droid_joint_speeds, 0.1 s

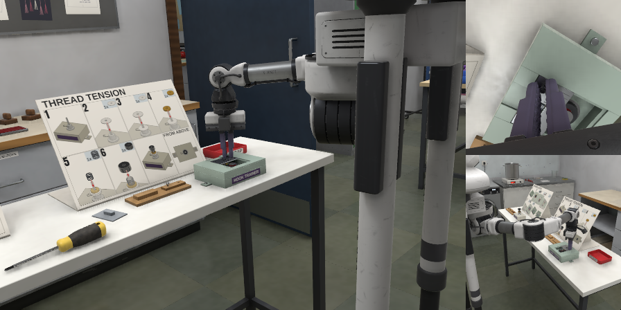R joints 75 98 -92 100 -83 87 79, 711 -217 907, 0 0 -100, -81 -58 0, 8. Torso joints 617. Camera -114 725 1259, 63 -73 -28, -77 -63 -7

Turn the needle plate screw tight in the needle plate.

[-0.01, 0.11, -0.09, -0.01, 0.11, -0.10, 2.21, 1.00, 0.000]
